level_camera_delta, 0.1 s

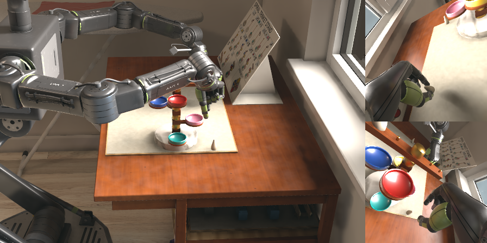R 89 823 1483, 12 99 -1, 19 -2 98, 16, tips 15 25 124, 15 69 125, 6 43 74, -10 40 66, -21 39 59. L 103 934 1797, 0 100 0, -65 0 76, 3, tips 15 -34 124, 16 -59 125, 6 -44 73, -9 -40 65, -21 -39 58. Base. Camera 982, 1 50 86, 100 -2 0

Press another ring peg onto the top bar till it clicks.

R522555512498491490501t499500500i500500500m500500500r500500500l500500500 L495456467500500500497t501489496i502510496m500500497r500500497l501500498 B500500500
